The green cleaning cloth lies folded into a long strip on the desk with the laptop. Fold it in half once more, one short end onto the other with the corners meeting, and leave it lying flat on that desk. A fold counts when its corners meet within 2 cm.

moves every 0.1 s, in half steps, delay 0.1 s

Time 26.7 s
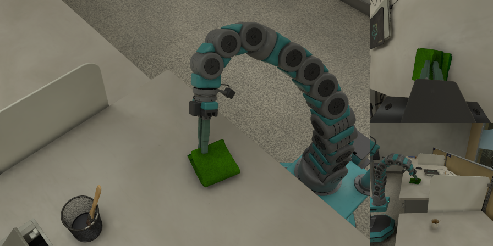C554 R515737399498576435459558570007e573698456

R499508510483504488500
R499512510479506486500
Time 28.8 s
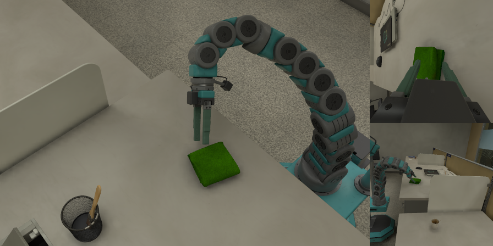C554 R514736408497569428463566565053e573702465

R518468520520498520500
R520466518518498520504
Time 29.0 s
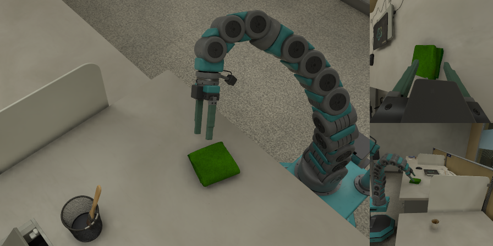C554 R515732410492574433458558570060e577698464

R519468512514498518500
R515474510513498513500
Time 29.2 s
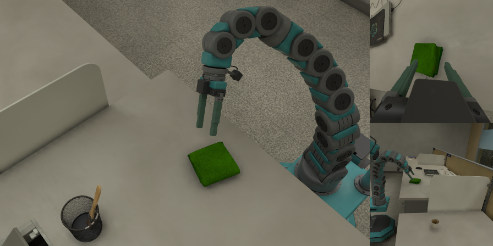C554 R517729412486577438453550573064e582694462

R510486505
hold
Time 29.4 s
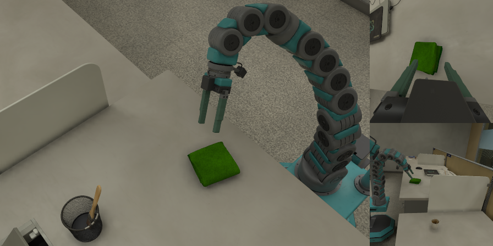C554 R519726413483579441451545575064e586691461

R500500500500500500500
hold
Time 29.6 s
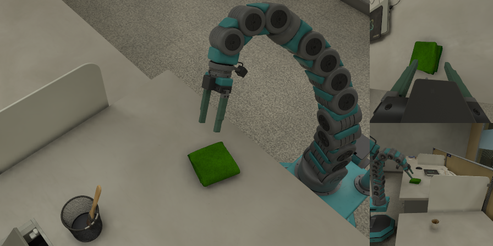C554 R519726413483579441451545575064e586691461

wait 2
R499502490502500500496
R496504476506500501488
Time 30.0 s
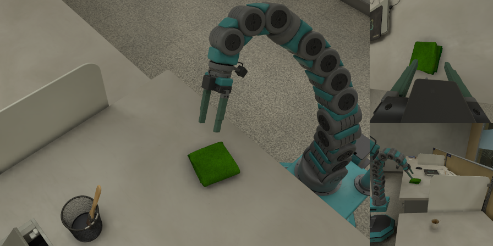C554 R519726413483579441451545575064e586691461

R494508461512500501500
R493510453516500502482
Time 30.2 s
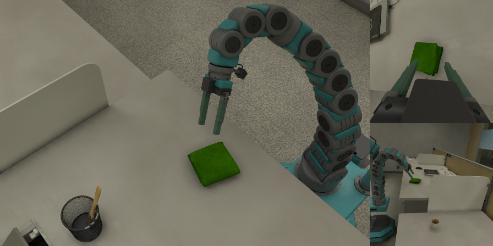C554 R518727410483581444451542576056e585690456

R491512451518500502500
R489514451518502502488
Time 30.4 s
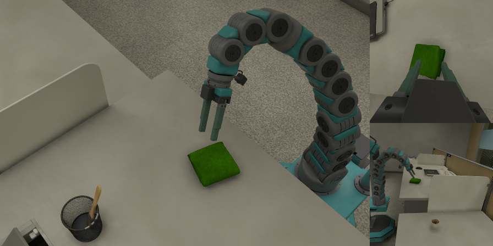C554 R518728406483584448450538578044e585689452

R491518453520502502500
R491524455522502502486
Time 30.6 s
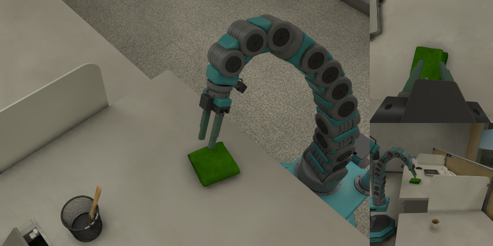C554 R516730399482588456451531581032e584688442

R490530459526502503500
R492534465528500503500
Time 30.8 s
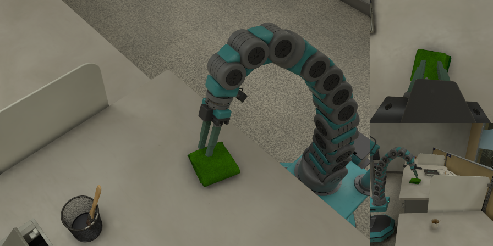C554 R515733394481591464451523584020e583687434

R494534475526500503500
R497534488524502502500
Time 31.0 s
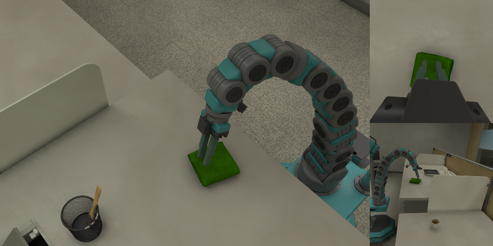C554 R514737391480594472451515586020e582688429

R498528496520502502500
R500520502516500502520
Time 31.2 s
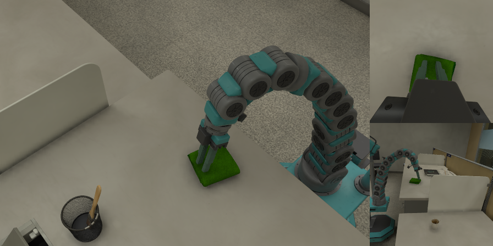C554 R514742389479596483451505587020e583688421

R499510506508500501500
R499502508502500500532
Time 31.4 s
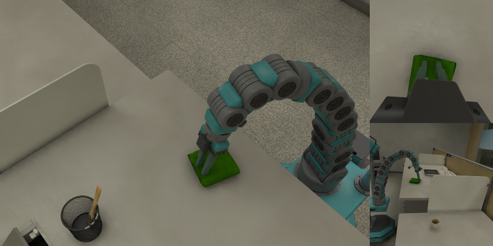C554 R514744389479597488451500587020e583689419

R497498512
R495498514500500500540
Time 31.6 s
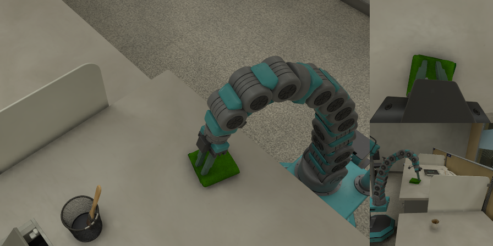C554 R513744390479597488451500587027e582689420

R495500514
R495500514500500500529
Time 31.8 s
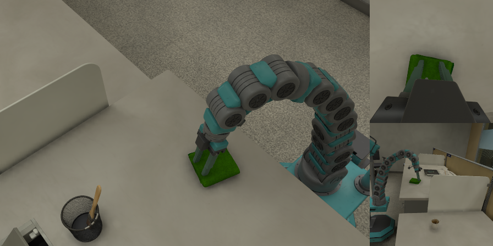C554 R512744391479597489451500587045e582689421

R495498514
R495498512
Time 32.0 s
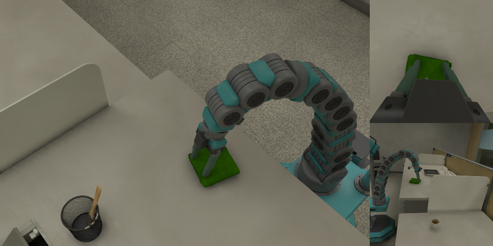C554 R512744392479597489451500587058e582689421

R497500510
R497496508
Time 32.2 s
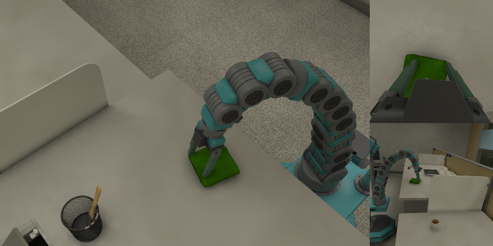C554 R511744393479597489451500587069e581689422

R499476506498500504500
R504452504497500508500
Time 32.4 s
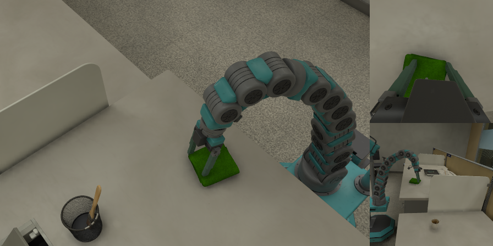C554 R511743394479597488451500587069e581689422

R517426508497500514500
R529414511494500518500
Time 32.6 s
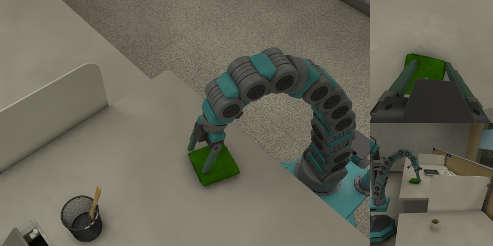C554 R511736395475596487451499587069e584687423

R539424514494500516500
R539446512495500512500
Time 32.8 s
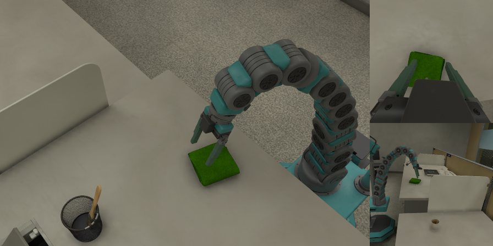C554 R515727396468594485451498587069e591684426

R523474508497500506500
R508492505500500502500
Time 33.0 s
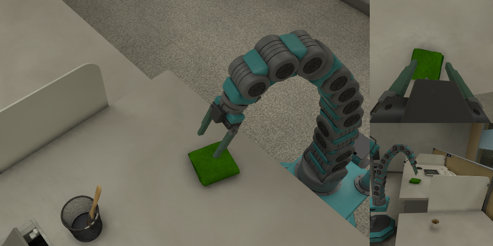C554 R518723397465592484452498587069e594683427

hold
hold
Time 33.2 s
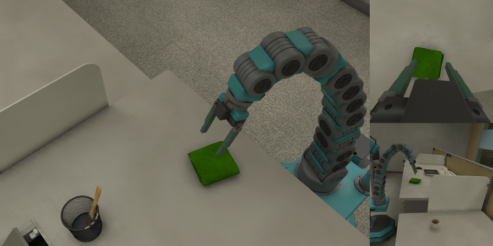C554 R519722397465592483452497587069e595682427

hold
hold
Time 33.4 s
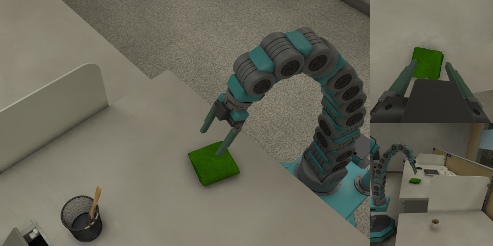C554 R519722397465592484452497587069e595682427

hold
hold
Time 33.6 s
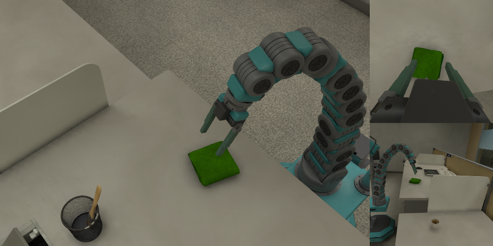C554 R519722397465592484452497587069e595682427

hold
hold
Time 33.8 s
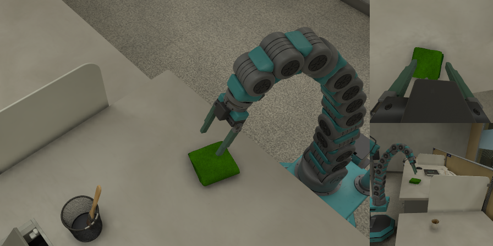C554 R519722397465592484452497587069e595682427

hold
hold
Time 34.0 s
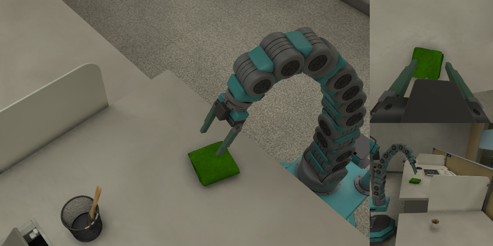C554 R519722397465592484452497587069e595682427

done
